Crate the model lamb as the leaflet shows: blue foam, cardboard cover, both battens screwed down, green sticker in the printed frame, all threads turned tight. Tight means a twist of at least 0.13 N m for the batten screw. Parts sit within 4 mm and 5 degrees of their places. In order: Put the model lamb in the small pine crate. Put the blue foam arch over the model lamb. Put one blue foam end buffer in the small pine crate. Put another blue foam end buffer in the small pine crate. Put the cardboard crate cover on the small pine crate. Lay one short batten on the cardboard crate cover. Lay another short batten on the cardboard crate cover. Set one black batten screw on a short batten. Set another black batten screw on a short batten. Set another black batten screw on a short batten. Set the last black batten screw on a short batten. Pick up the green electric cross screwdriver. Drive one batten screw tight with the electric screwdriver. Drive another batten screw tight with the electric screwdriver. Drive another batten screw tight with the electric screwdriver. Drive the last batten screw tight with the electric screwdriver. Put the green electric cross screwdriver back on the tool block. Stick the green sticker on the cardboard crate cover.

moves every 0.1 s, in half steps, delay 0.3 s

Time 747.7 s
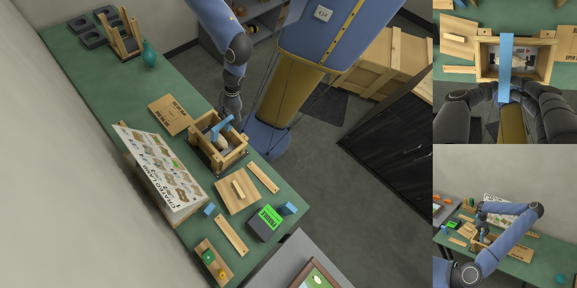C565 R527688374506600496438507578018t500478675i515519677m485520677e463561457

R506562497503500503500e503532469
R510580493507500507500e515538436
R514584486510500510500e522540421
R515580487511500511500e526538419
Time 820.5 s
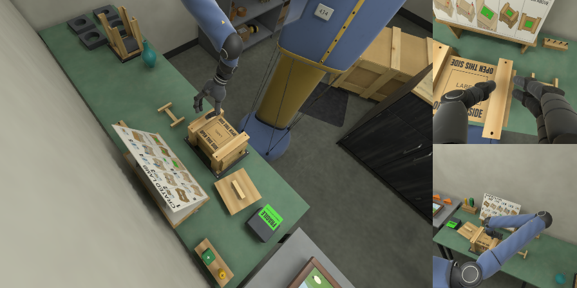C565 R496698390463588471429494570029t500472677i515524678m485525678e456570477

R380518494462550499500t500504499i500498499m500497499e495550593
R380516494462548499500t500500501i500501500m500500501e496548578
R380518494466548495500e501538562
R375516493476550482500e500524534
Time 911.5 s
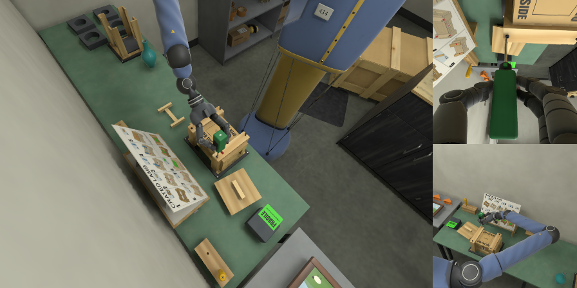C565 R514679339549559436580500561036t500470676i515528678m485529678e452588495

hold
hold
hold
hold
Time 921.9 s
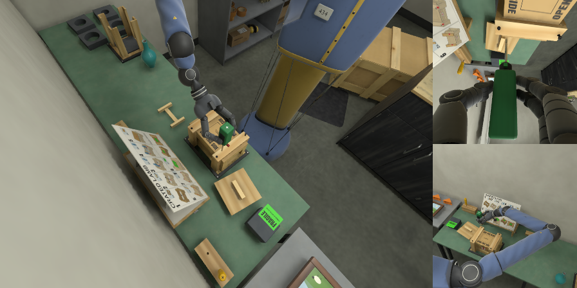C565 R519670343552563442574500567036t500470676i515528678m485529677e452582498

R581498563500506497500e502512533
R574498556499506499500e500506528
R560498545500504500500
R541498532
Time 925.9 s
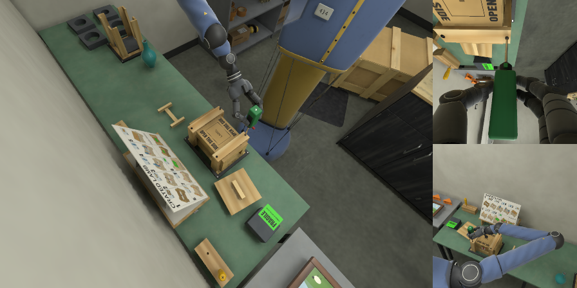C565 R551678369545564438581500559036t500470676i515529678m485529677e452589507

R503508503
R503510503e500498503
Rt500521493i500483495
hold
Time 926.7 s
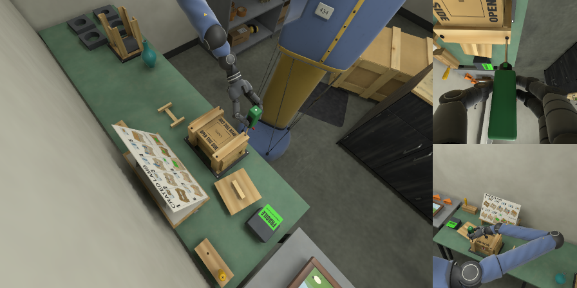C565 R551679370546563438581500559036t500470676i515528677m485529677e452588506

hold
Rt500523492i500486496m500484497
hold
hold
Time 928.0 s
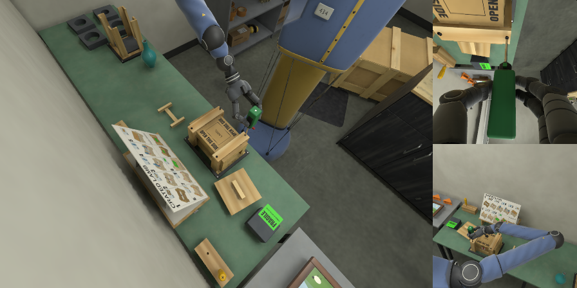C565 R551679369549563441577500564036t500469677i515527677m485529678e452588506

R503484503
R503478503
R500466506
R494456511
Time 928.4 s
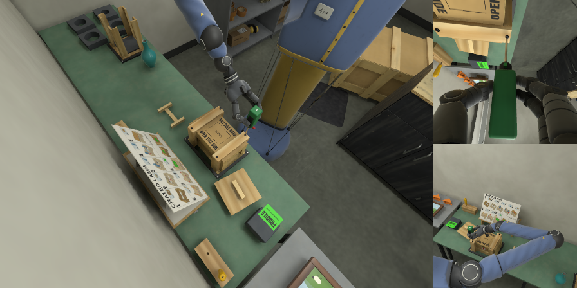C565 R551678369552563442575500566036t500470676i515528678m485529678e452587506

R475464537500502500500
R454478564500504500500e514510614
R440492584500506500500e522522640
R439494588500506500500e530530647
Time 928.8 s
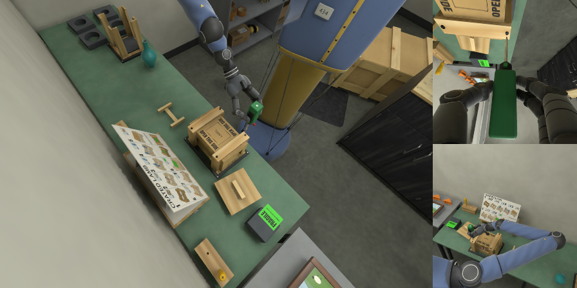C565 R549671371551563442575500566036t500470676i515528678m485529678e452585510

R437498587500506500500e539536642
R437500584501506499500
R441502580501506499500
R447502574501506501500
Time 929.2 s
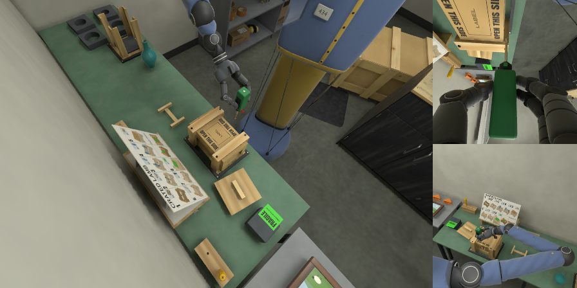C565 R536669389548563439578500563036t500470676i515528678m485529678e456589536

R459500558501504501500
R473498541
R487498521
hold
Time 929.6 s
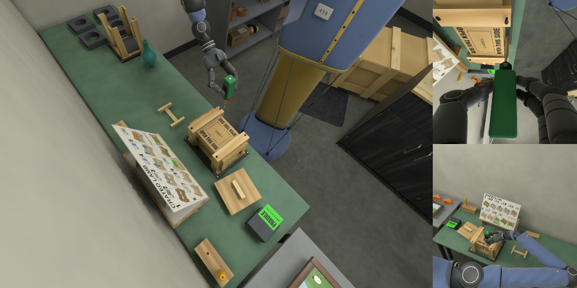C565 R524670403546563438581500559036t500470676i515528678m485529678e466598563

hold
hold
R499506501499500499500
R497516500497500497500
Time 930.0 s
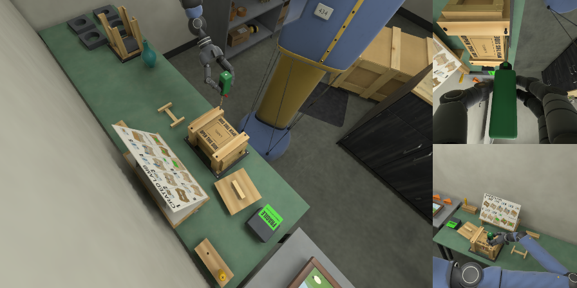C565 R520670409545563438581500559036t500470676i515528678m485529678e470600570

R497518500497502497500
R500514500i500484495m500483494
R504512501
R504512501
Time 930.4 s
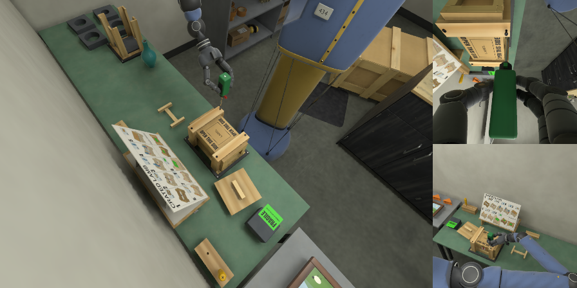C565 R519672408546563437581499559036t500470676i515528678m485529678e470600570

R504510501499500501500
R503510503
R503512503
hold
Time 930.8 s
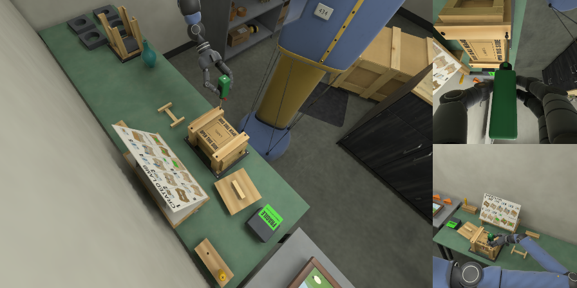C565 R519676408546562436581499558036t500470676i515528677m485529678e470600570

R503512500
R503512500
hold
R504512501
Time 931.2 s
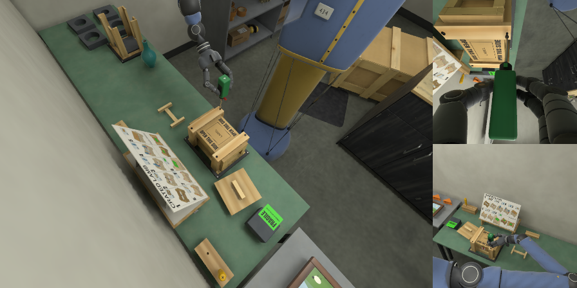C565 R519676408546561436581500558036t500471676i515528677m485530678e470600570

R504512501
hold
R503512500
hold
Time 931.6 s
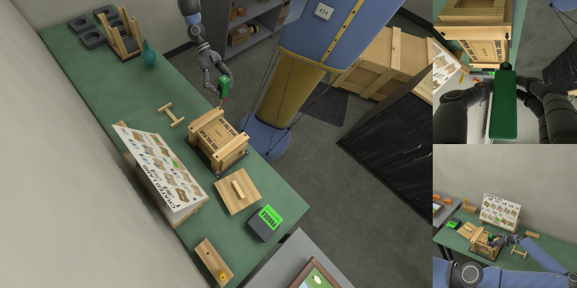C565 R519676408546561436581500558036t500471676i515528677m485530678e470600570

R504512501
hold
R504510501
R504510501
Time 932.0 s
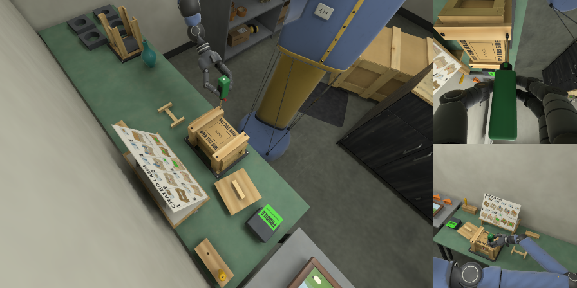C565 R519677408546561436581500558036t500471676i515528677m485530678e470600570

R504510501
R504510501
hold
R501510501
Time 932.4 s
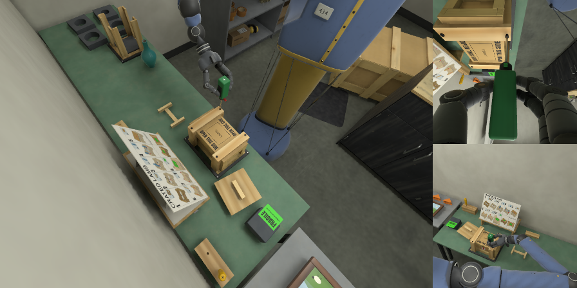C565 R519678408546561436581500558036t500471676i515528677m485530678e470600570

hold
R504510501
hold
hold
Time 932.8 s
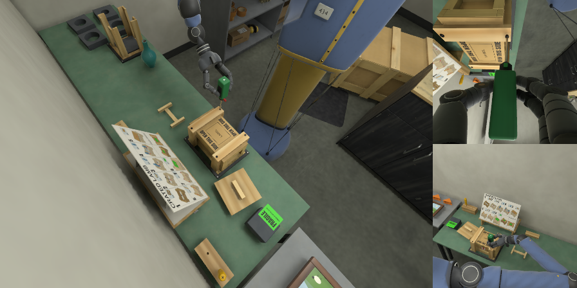C565 R519678408546561436581500558036t500471676i515528677m485530678e470600570

R503508500
R503508500
hold
R504508501
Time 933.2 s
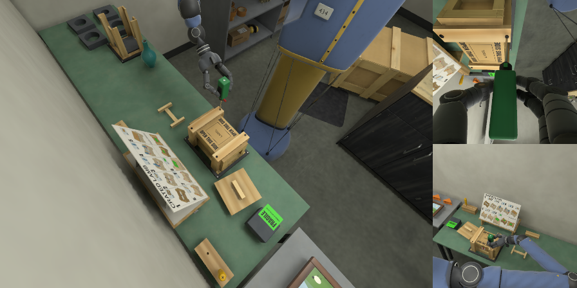C565 R519679408546561436581500558036t500471676i515528677m485530678e470600569

hold
R501510501
hold
hold
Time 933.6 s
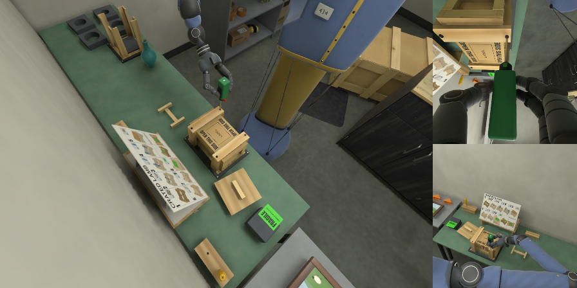C565 R519679408546561436581500559036t500470676i515528677m485530677e470600569

R503510500
hold
hold
hold
hold
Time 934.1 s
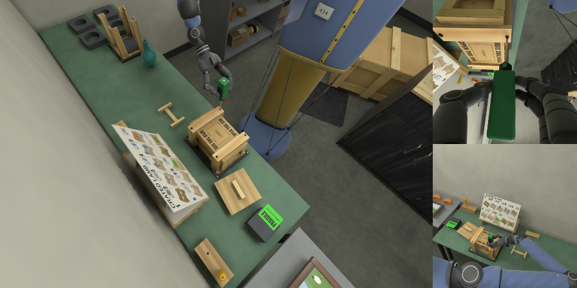C565 R519679408547561436580500560036t500470676i515527676m485529677e469600569

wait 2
R504502501
R504496501
R503496500501498499500
R503496500501492499500
R501496499501490499500
R503494500500490500500
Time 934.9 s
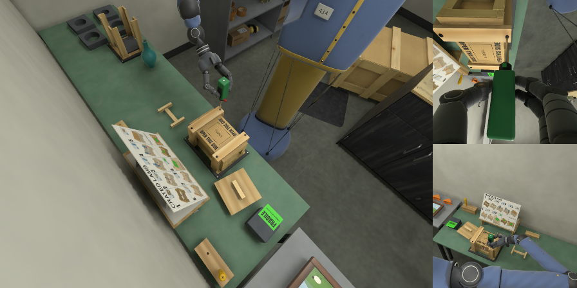C565 R519679408547562437580500559036t500469677i515527676m485529677e469600569

R503492500500494500500
R504490501
R503486503
R501478501
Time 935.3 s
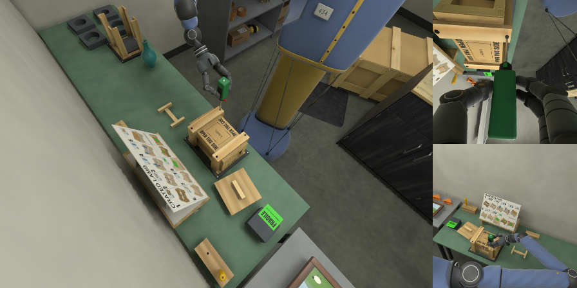C565 R519679408552562441576499565036t500470676i515528677m485530677e468599566

R501462496
R503450486500502500500
R501450453500512500500
R499458418500522500500
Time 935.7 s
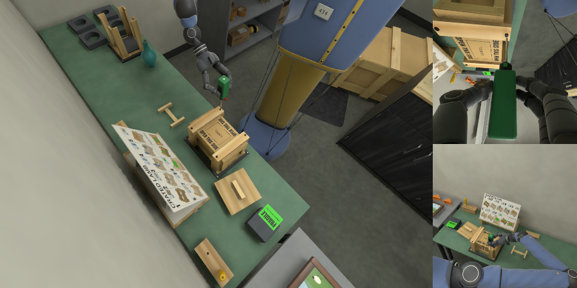C565 R519677408552562441575499566036t500470676i515528677m485530677e468599566

R498474388500530500500
R496488370499536501500t500521492i500483495
R495496363499540501500
R495496363499540501500e462452365
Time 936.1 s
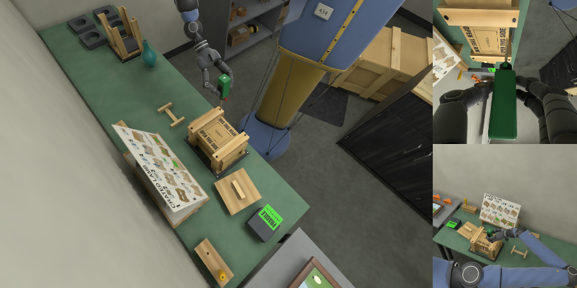C565 R518667399547562437580499560036t500470676i515528677m485530677e465596560

R496496367499540501500e469446352
R495492363499542501500e476452342
R497496366499540501500e486466340
R497498374499538501500e496474347
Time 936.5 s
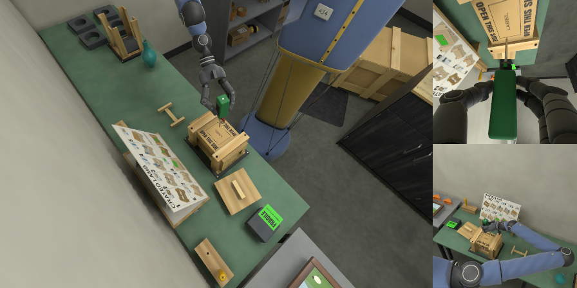C565 R516667370530562428593498537036t500470676i515528677m485530677e456590533

R495494377500536503500e506474346
R496494378499536504500e516476344
R496494378497536503500e523494346
R498494377499536501500e526532354
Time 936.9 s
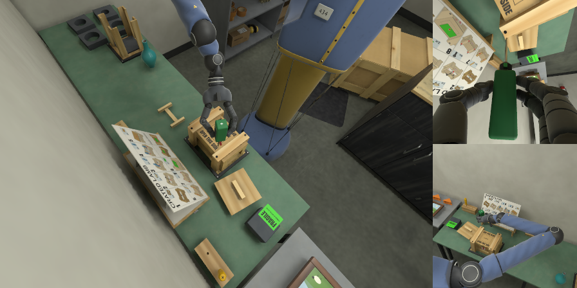C565 R515666342509562422599498510036t500470676i515528677m485530677e452580498

R497496374500536503500e530574355
R496496370500538503500e538600353
R496496367499538501500e552606355
R497496371499538501500e568602357
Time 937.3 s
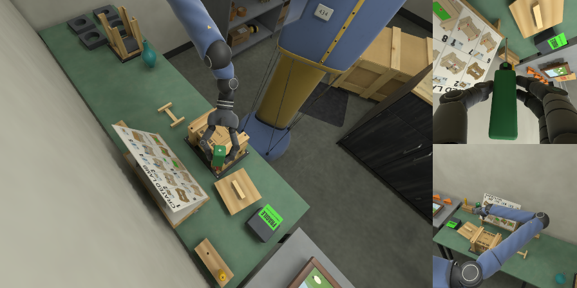C565 R513666315489562422599499485036t500470676i515528677m485530677e457579466

R500496377499536504500e578594361
R500496380499536504500e586568363
R499500384499536501500e598530366
R499508384499534501500
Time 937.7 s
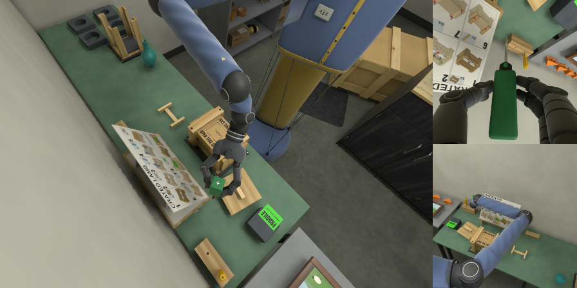C565 R511666287470563428592498460036t500470676i515528677m485530677e468599435

R498516385499532504500
R498534391499532504500e616544390
R499552404499528504500e617556407
R499574424499524501500e605544424
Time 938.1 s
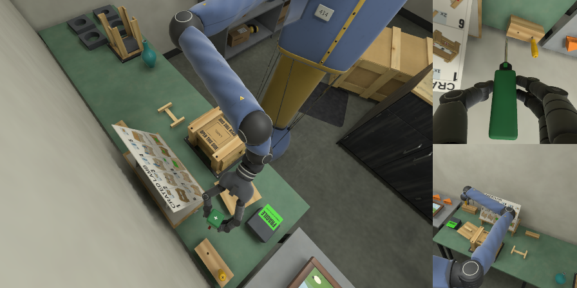C565 R509667262453563438579498439036t500470676i515528677m485530677e488607408

R500580443497516503500
R501586465497510503500
R501588482497506503500t500520493i500482494m500482495
R501578493
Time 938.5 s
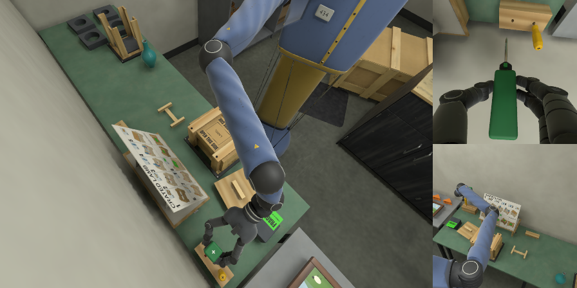C565 R508679240441563449565499424036t500470676i515528677m485530677e512616387

R501562499499500501500
R501540501
R504518504
hold
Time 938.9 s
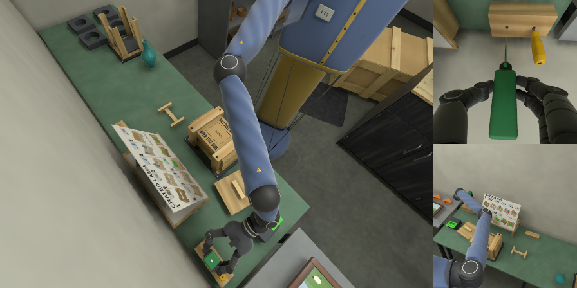C565 R508698235437562453560499420036t500470676i515528677m485530677e522623382

hold
hold
hold
hold
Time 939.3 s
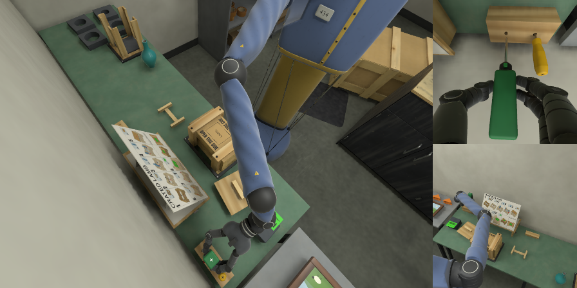C565 R508704234437562452560499420036t500470676i515528677m485530678e523626382

hold
R503496503
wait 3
R503514503501502499500
R501532501
R501548501501502499500e532520487
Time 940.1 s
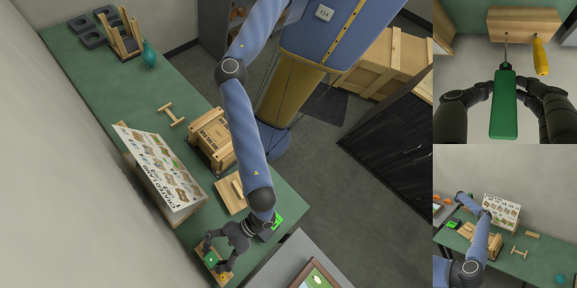C565 R507704235437562452560499420036t500470676i515528677m485530678e523626383

R501552501e531520488
R504554504
R504548504
R504536504
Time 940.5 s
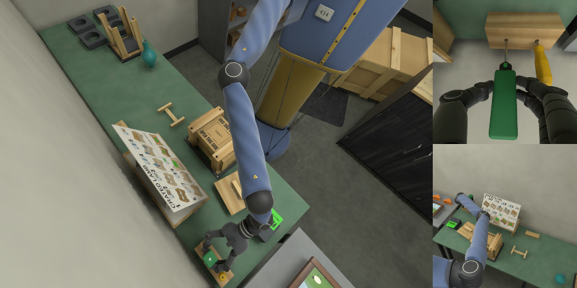C565 R507712234438563454559499419036t500470676i515528677m485530678e526629381

R503522503
R504510501
hold
Rt500519494i500481493m500481494
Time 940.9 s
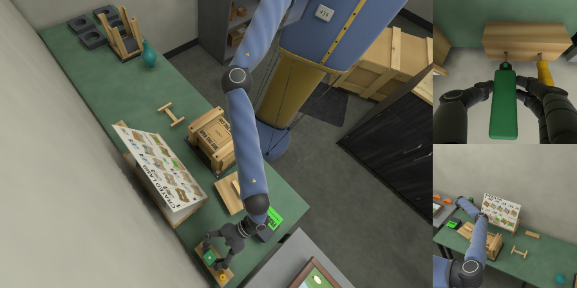C565 R507722235437563454559499419036t500470676i515528677m485530678e529633381

hold
R503496503t500515496i500486496m500486496
Rt500505499i500495499m500495499
Rt500500499i500501500m500501500
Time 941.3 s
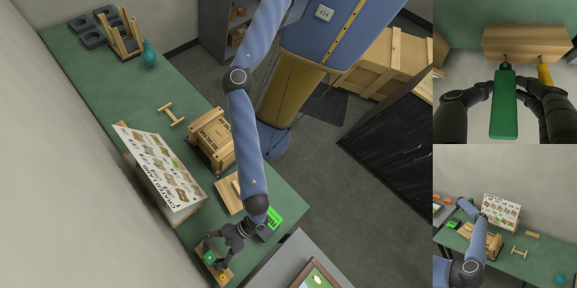C565 R507723234437563454559500419036t500470676i515528677m485530677e530634381

Rt500499499i500503500m500503500
Rt500498499i500504500m500504500
Rt500497500i500504500m500504500
Rt500491500i500508500m500507500
Rt500493500
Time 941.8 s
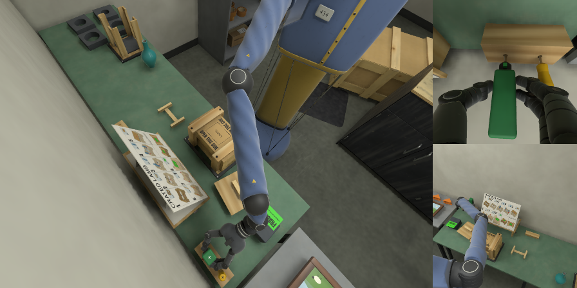C565 R507724234438563454559499419040t500468676i515530677m485531678e530634381

hold
hold
hold
Rt500499501i500501501
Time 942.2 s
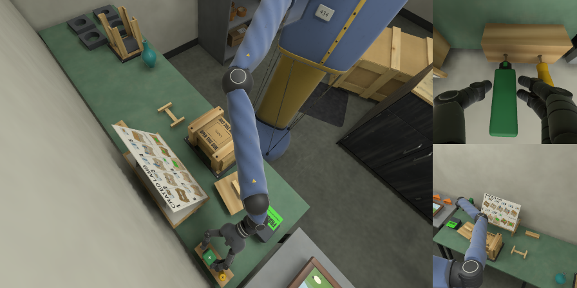C565 R507723235438563454559499419054t500461676i515537677m485538678e530634381

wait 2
R517488514t500505500i500495500m500495500
R531474525
R540452531t500505500i500494500
R544436532503498500500t500505500i500495500m500496500
R561442532517488506500t500503499i500498499m500498500e497478494
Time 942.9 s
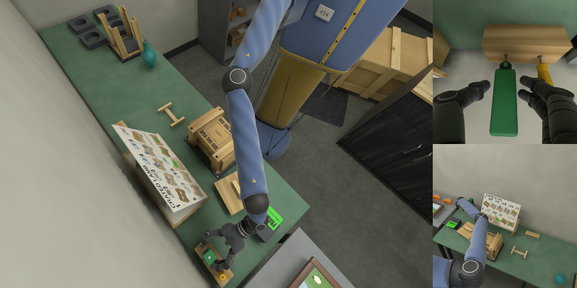C565 R508723235438563454559499419056t500459677i515539678m485538678e529634382

R579460530531474511500t500509498i500493499m500493499
R595486529540466514500t500503500i500498500m500499500
R599508533543462514500t500507499i500494499m500496499
R605518536541460515500t500497501i500502501m500501501
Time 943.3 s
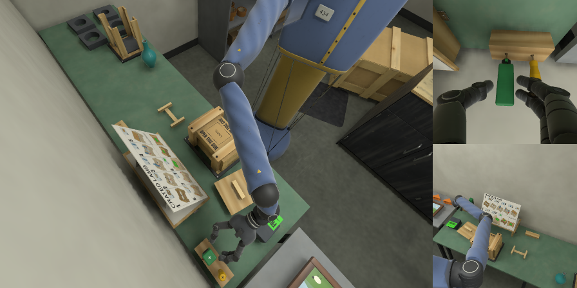C565 R517712242439564453563503422044t500466677i515533678m485533678e522632384

R604520537535458515500
R604520537530456515500
R602520539528456517500i500501500e523492486
R604520537533456515500e535488478
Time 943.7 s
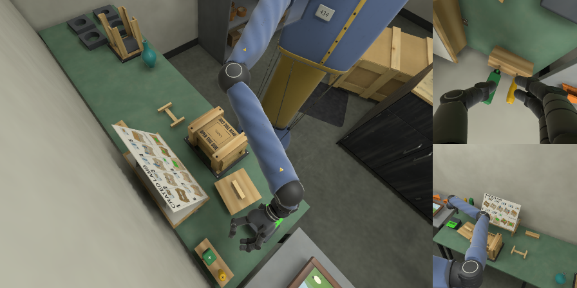C565 R537713249444570456580530447035t500472676i515528677m485530677e527629381

R604520534538454512500e544490476
R604520534543452511500e553488471
R604518534545452511500e559482468
R605518533547450509500e569458461
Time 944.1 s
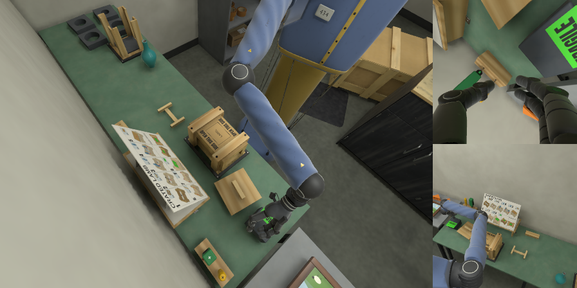C565 R558718257450573454586548483041t500468676i515531678m485531678e531628379

R601524534545452508500e575438458
R585534528535458507500e573442463
R565548522525468503500e556476477
R537550514516482501500
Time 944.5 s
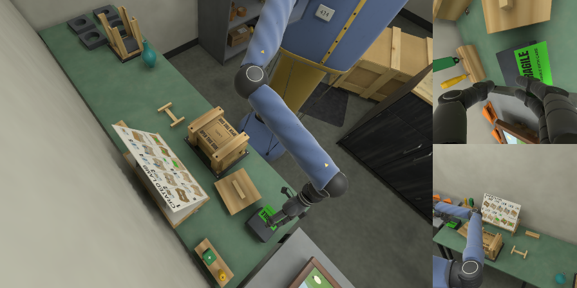C565 R580724265459583462579553530041t500468677i515531678m485531678e541623372

R513540507507492499500
R503522503501498499500
hold
hold
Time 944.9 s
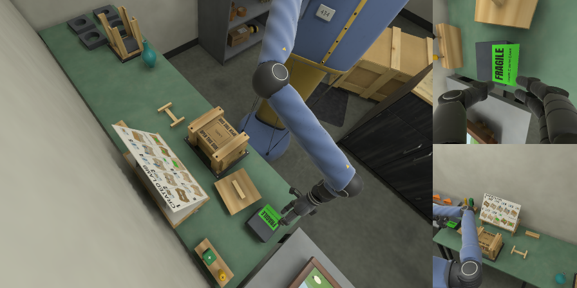C565 R594733270464588469567548557041t500467677i515531678m485531678e553616367

hold
R497508503
R492520503
R486520497
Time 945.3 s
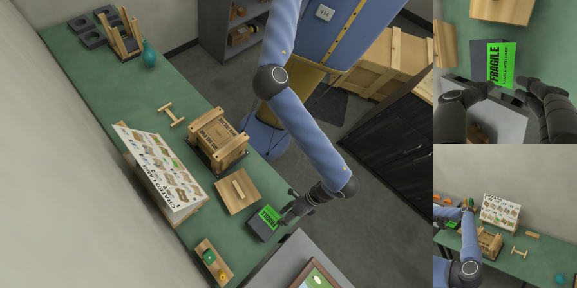C565 R594736270465588469567547558041t500467677i515531678m485531678e554618367

R484508490
R484500487
R486496489
R491496494
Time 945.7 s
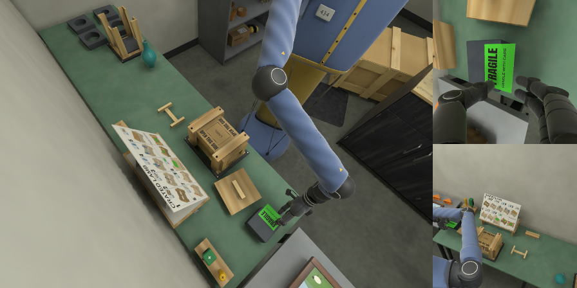C565 R592740270464588469567547558041t500467677i515531678m485531678e553620368

hold
hold
R503496503t500504500i500496500m500495500
R504494504t500505500i500495500
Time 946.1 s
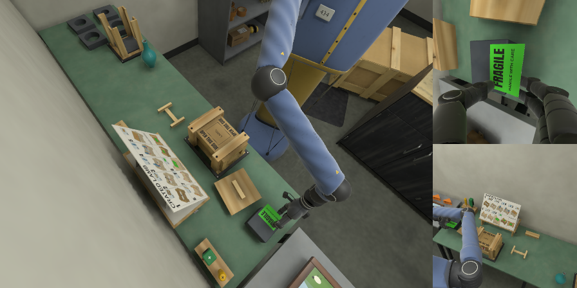C565 R589740267465588469567547558041t500467677i515531678m485531678e553620368

R506492506t500505500i500495500m500494500
Rt500505500i500495500m500494500
R504494504t500505500i500495500m500495500
R504494504t500505500i500495500m500494500
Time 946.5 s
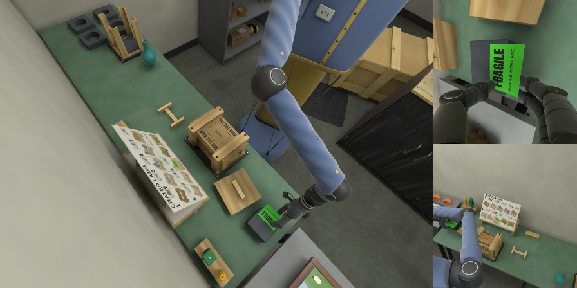C565 R589740267465588469567547558035t500470676i515528678m485528678e553620368

R506494506t500505500i500495500m500494500
R506494506t500505500i500495500m500494500
R506494503t500505500i500495500m500494500
R506494503t500505500i500495500m500494500
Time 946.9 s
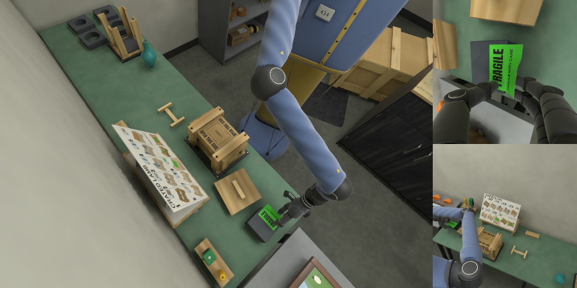C565 R590739268465588469567547558023t500476676i515522678m485522678e552620368

R506494506t500505500i500495500m500494500
R506494506t500505500i500495500m500494500
R506494506t500505500i500494500m500494500
R506494503t500505500i500494500
